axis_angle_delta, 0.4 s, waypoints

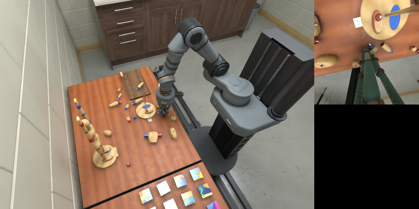R 394 -151 21, 0 0 -100, 50 -86 0, 16. Base. Camera 668 411 920, -23 -56 -79, -93 37 0

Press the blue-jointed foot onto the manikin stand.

position: 2.3 0.7 3.3; rotation: 0.01 -0.03 -1.00 3.3; gripper: 1.4
